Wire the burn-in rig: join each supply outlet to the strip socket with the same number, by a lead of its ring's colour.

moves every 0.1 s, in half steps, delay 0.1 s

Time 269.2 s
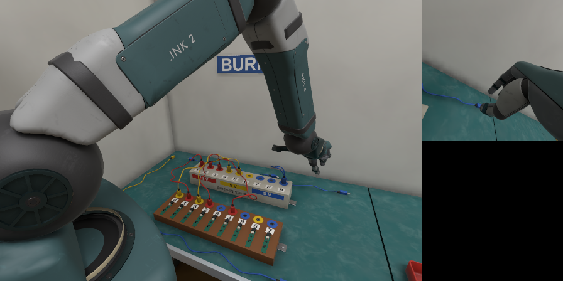C523 R588592400533593516566466567014t515526624i516567625m506543574e515480339

R532502503477480477500
R532502503476480476500
R534502504476480476500
R532504503476482476500
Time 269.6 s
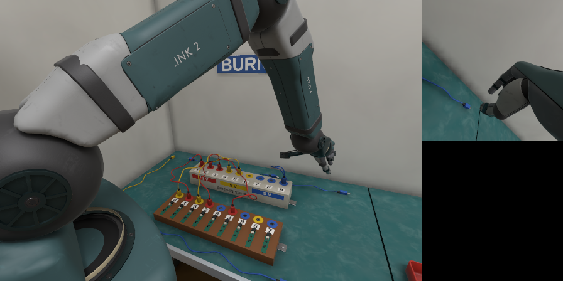C523 R595593401547588505549469581014t515526624i516567625m506543574e517484339

R532504503476482476500
R532502503476482476500
R532502503476482476500
R532504503476482476500
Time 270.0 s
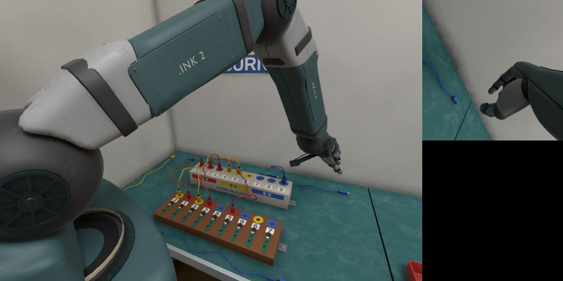C523 R603593401562579498532477592014t515526624i516567625m506543574e520488340

R532506503476482476500
R530508502476482476500
R528514501476484476500
R527522502476484476500
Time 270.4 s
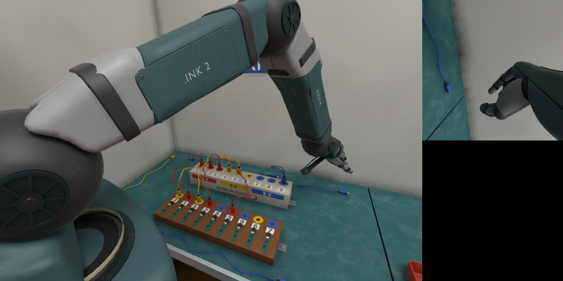C523 R610594401575565493517490598014t515526624i516567625m506543574e522493341

R521532501477484477500
R513542500485490487500
R504544499494496495500
R500528500
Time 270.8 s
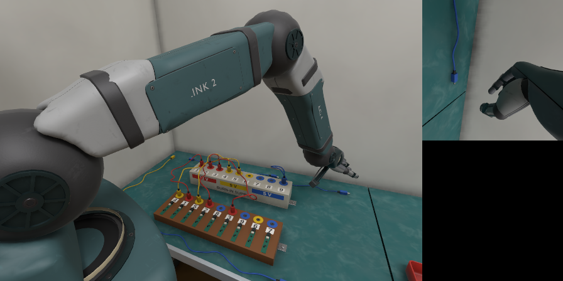C523 R613602402582556492509500600014t515526624i516567625m506543574e524502342

R500510500
hold
hold
R501522507
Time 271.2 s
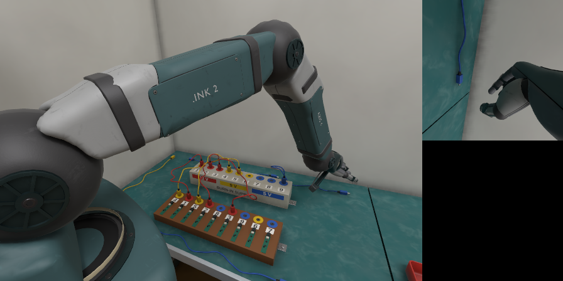C523 R613603402582556492509500600014t515526624i516567625m506543574e524503343

R499546516500498500500
R502562522
R500564523502498499500
R499560521502498499500
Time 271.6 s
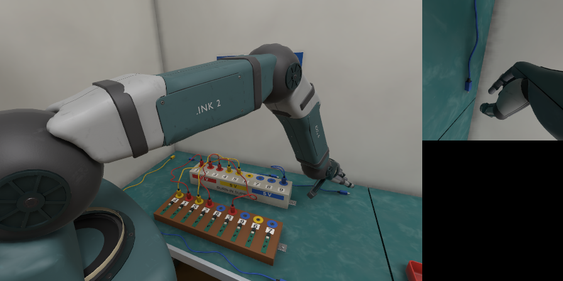C523 R614615405583556494508500600014t515526624i516567625m506543574e525515345

R498552517500498500500
R499542511
R499532506
R498518501
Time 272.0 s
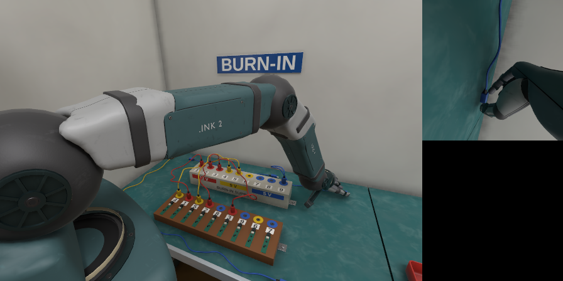C523 R614624408582556494507500600014t515526624i516567625m506543574e525525346

hold
R498502501i499501500
Rt501505500i500496500
hold
Rt501505500i500495500
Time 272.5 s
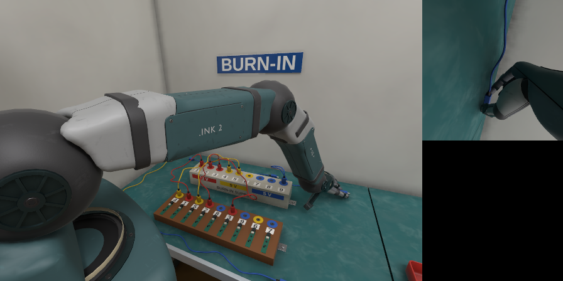C523 R613625408583556495507500600012t514528624i515566626m506543574e525526346

Rt500505500i500494500
Rt501505500i501494500
Rt501505500i501493500
Rt500505500i501492499
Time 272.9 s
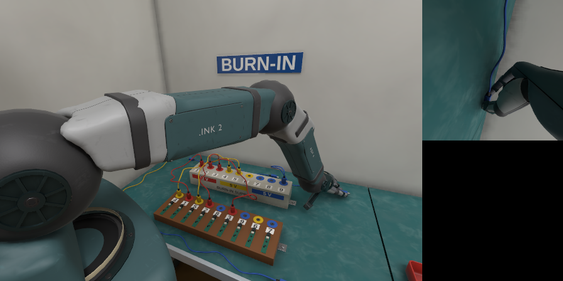C523 R613625408583556495507500600005t515533625i515562626m506543574e525526346

Rt500505500i501491499
Rt500502499i501494498
Rt501507497i502490496m500500498
Rt502512496i503485495m500500497
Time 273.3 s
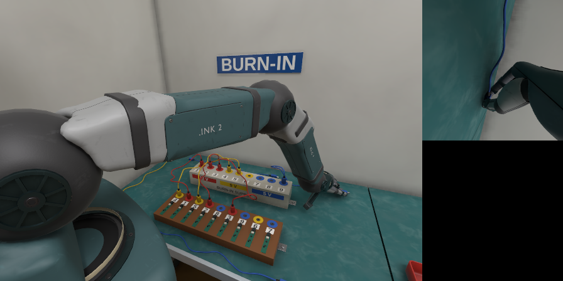C523 R613625408583556495507499600001t515535625i516559626m506543574e525526346

R500502497t502514495i503485494m500500497
R500502497m500500497
R500498497501502507500m500500497
R502492499501506514500i502485495m500500497
